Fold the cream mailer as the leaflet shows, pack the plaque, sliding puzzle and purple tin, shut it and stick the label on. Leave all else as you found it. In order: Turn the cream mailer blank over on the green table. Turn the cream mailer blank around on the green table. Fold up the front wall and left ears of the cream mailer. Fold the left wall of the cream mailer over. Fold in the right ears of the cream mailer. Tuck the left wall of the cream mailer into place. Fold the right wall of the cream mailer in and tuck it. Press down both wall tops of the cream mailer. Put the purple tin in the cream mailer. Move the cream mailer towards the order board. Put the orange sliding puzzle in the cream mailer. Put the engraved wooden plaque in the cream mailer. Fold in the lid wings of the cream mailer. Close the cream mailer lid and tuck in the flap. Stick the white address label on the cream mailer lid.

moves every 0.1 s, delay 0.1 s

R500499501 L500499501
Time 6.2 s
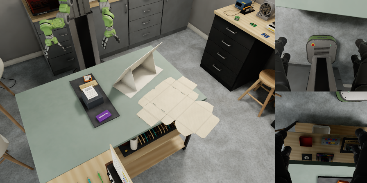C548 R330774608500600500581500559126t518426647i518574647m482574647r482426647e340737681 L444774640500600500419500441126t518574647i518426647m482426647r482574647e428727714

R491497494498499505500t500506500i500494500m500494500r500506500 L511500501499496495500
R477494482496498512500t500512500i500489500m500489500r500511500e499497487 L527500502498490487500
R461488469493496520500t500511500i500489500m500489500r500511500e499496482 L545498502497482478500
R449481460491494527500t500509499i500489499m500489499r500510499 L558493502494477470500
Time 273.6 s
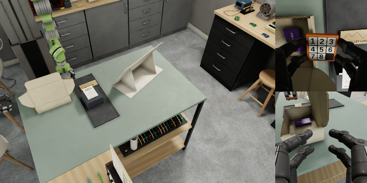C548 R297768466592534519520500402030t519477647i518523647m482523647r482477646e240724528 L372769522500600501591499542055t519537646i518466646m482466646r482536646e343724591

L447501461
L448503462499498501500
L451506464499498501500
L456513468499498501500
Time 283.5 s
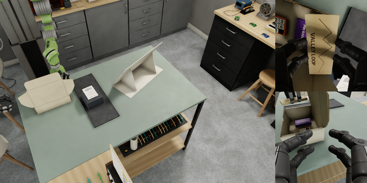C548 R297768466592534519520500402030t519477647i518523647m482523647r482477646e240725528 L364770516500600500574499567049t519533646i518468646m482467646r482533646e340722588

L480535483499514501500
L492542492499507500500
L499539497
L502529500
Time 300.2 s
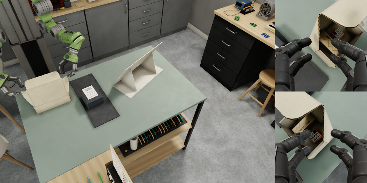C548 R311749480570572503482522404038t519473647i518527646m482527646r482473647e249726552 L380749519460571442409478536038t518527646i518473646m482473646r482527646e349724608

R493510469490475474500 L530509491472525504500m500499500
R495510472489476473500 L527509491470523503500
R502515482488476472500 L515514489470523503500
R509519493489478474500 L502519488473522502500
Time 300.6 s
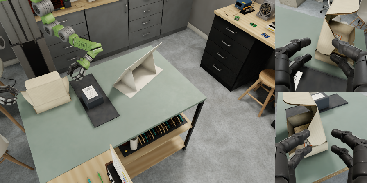C548 R309753469586544524524506403040t519472646i518527646m482528646r482472647e246726533 L392753515434544439430494571039t518528646i518473646m482472647r482528647e368724600

R508513499493487484500 L496514492482514501500
R504504501497496494500
hold
hold
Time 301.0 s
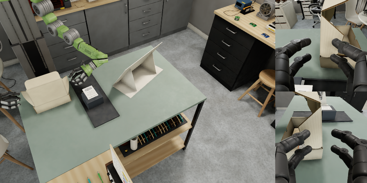C548 R312758467589530535539491408040t519472646i518528646m482528646r482472647e247726522 L391758511423529443443509582039t518528646i518473646m482472647r482528647e378723593

hold
L499500500
L499501498
R500501500
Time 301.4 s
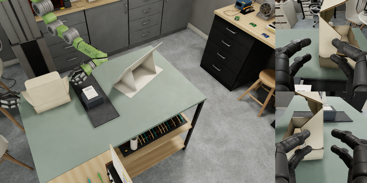C548 R312757468589530535539491408040t519472646i518528646m482528646r482472647e247726522 L390757512423530443443509582039t518528646i518473646m482472647r482528647e378723593

R499500501 L498499500
hold
hold
hold
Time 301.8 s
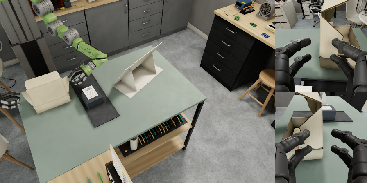C548 R312758468589530535539491408040t519472646i518528646m482528646r482472647e247726522 L390758511423530443443509582039t518528646i518473646m482472647r482528647e378723593

R507499507e504505503 L490499498e493507500
R515499513500499500500t500498500i500502500m500502500r500498500 L481499495t500502500i500498500m500499500r500502500e485516502
R517499517e507514512 L477500495e490511501
R515498516m500501500r500499500e504508507 L478499495500500501500e486511501
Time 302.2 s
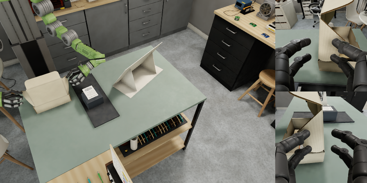C548 R316758471589530535539492408041t519471646i518528646m482529646r482471647e248728524 L385758510424530443443509582040t518528646i518472646m482472647r482528647e374727594

R514499515e506508510 L480499495m500499500e493507500
R514500513t500502500i500498500m500498500r500503500 L481500494t500498500i500502500m500503500r500497500e489507500
R514500511t500504500i500496500m500496500r500505500 L483499493t500496500i500505500m500505500r500495500e490505498
R514500509i500496500m500496500r500505500e504501502 L485499492r500495500e492506498
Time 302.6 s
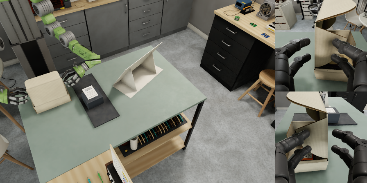C548 R322758476588530536540492409041t519472646i518528646m482529646r482472647e251732529 L378758507423530443443508581040t518528646i518472646m482472647r482528647e369730594

R514499507t500504500i500496500m500496500r500505500e506502503 L487499491t500496501i500504500m500505500r500495500e497502497
R513499505t500504501i500496501m500496501r500505500 L489500491t500497501i500504500m500505500r500495500
R511499504i500496501m500496501r500505500 L491500492t500496500i500504500m500501500r500495500
R510499503t500499500i500495500m500501500r500505500 L493499493t500501500i500504500m500499500r500495500
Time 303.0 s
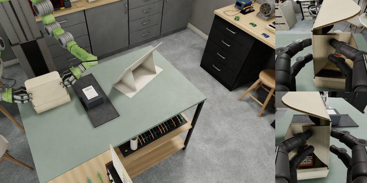C548 R328758478588530536540492409031t519477646i518524647m482524647r482478647e253733531 L373758504423529443443508582029t518522647i518477646m482477647r482522647e366731593

R509499502t500497500i500494500r500505500 L494499493i500504500r500495500
R508499501i500494499r500505500 L495499493i500499500r500495500
R506499501i500499500r500505500 L496499495i500499500r500495500
R505499501r500505500 L497499496r500495500
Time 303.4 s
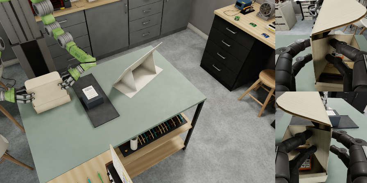C548 R331757478589530536540492409028t519476646i518519647m482525647r482484647e255733531 L371757500423529443443508582028t518523646i518479646m482475647r482516647e365731592

R504499501t500504499i500492497m500493498r500506497 L498499497i500501500m500502500r500499500
R503499502499500499500t500510497i500482494m500484495r500514494 L497499498499499499500t500494498i500510497m500510497r500492496
R499500508492500495500i500483494 L494500505492499495500
R494502515485500491500t500508498i500484495m500489497r500514495 L490502512485500491500t500494499r500492497
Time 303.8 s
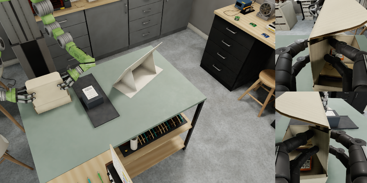C548 R333758478589529535540490409017t519481645i518514645m482517644r482489645e255733530 L370758499424530442442510581023t518521646i518482645m482480646r482513646e365731591

R490504519481500489500t500506498m500493498r500514494 L488504518481500489500t500495499i500505499m500505499r500492498
R489505519480500488500t500505499i500488496m500492498 L489505519480500488500t500495499i500505499m500506499r500491497
R490508518480500488500t500504499i500488495m500493498r500513494 L490508518480500489500t500494498i500507498m500507498r500489496
R491511516481500489500t500504499i500487494m500492497r500515493 L490510516481500489500t500494499i500509498m500510498r500489496
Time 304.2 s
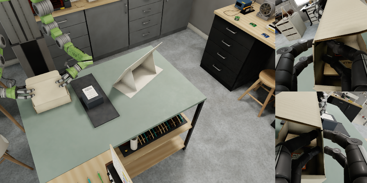C548 R329759485593524528535460415005t519488643i518508644m482511643r482492644e252742541 L366759506428525435446540574013t518516645i518487644m482484645r482508645e357740600

R491513515481500489500t500505498i500487494m500491496r500516492 L491512515481500489500t500494499i500511497m500511497r500488496
R491513513482500489500t500506497i500486493m500490495r500517491 L492512513482501489500t500495499i500511497m500511497r500488495
R494508509488500493500t500506497i500484492m500489495r500518490 L494507509488501493500t500495498i500511495m500511495r500486493
Rt500507497m500488495r500519490 L497502504t500494497i500512494m500512495r500484492
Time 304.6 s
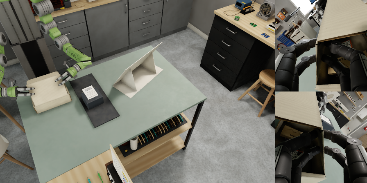C548 R326764491596517522528435429003t519488643i518507644m482510643r482493644e248749552 L363764511431517430454565561005t518512644i518491644m482488644r482507645e351748608

R499500501i500482491m500486494r500520489 Lt500493497i500513494m500513494r500483491
Rt500508496i500481490m500485493r500521488 Lt500492497i500514494m500514494r500481491
Rt500509496i500480489m500484492r500523487 Lt500492496i500515492m500515493r500480489
Rt500510495i500479488r500524486 Lt500491496i500516492m500516493r500479489
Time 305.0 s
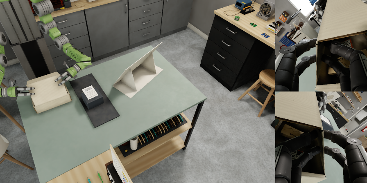C548 R326764491596517522527434430003t519488643i518507643m482510643r482493644e248750553 L363765512431516429455566560004t518511644i518491644m482488644r482507645e350749609

Ri500478488m500482491r500525486 L499498502i500518491m500517492r500478488
Rt500511495i500477487m500481490r500526485 L499497502t501490495i500519490m500519491r500477487
Rt500512494i500476486m500480489r500526484 Lt501489494i500520489m500520490r500476486
Rt500513494i500475485m500479488r500527483 Lt500488494i500521489m500521489r500475485
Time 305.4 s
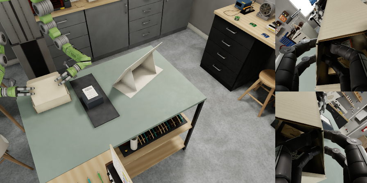C548 R326764491596517522527434430002t519489643i518507643m482510643r482493644e248750553 L362764512431517429455566560004t518511644i518491644m482489644r482506645e350748609

Rt500513493i500474484m500478487r500528482 L500499501t500487494i500522488m500522489r500474484
Rt500514493i500473483m500477487r500529481 Lt500487493i500523487m500523488r500473483
R499501501499500499500t500507497i500485493m500488494r500516492 Lt500486492i500524486m500524487r500472482
R499502502498501498500t500499500i500499500m500500501r500501500 Lt500485492i500525485m500525486r500471481
R497503503497501499500i500501500m500501500r500499500
R495503503498501500500t500498500i500501500m500501500r500499500 Lt500484492i500527484m500527485r500469480
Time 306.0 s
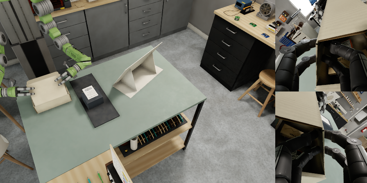C548 R326764491596516521526433431004t519489643i518508644m482510643r482492644e247750553 L363764512431517429455566560003t518510644i518491644m482489644r482506645e350748609

R493503501t500497500i500500499m500501499r500498499 Lt500483491i500528483m500528484r500468479
R491503499t500497500i500499499m500500499r500498500 Li500529482m500529483r500467478
R488503497t500489502i500510500m500509501r500485501 Lt500482490i500530481m500529482r500466477
R484503495t500482503i500517500m500515502r500481502
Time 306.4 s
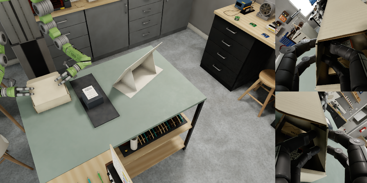C548 R324765492597516520525432432014t519484643i518514646m482516644r482490644e247751554 L362764512431517429455566560003t518510644i518491644m482489644r482506645e350748609

R480503493t500481503i500518500m500517502
R477501491t500488501i500511500m500511501
R474501488t500498500i500503500m500502500
R471500486t500504500i500498501m500498500r500498500
